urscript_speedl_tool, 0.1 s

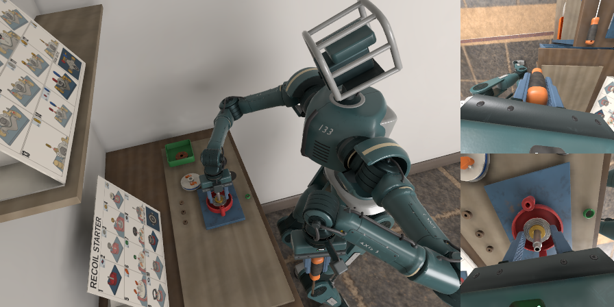R -139 972 834, 0 100 0, 97 0 25, 51. L 132 747 408, 2 100 -3, -100 2 -4, 29. Base. Camera 1030, -6 67 74, 100 10 0

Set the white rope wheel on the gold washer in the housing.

speedl(in_tool([-0.001, 0.002, -0.158, 0.00, 0.00, 0.00]), a=5) # right
rq_move(45) # right
speedl(in_tool([0.000, 0.000, 0.000, 0.00, 0.00, 0.00]), a=5) # left
rq_move(254) # left
set_base([0.000, 0.000, 0.00])
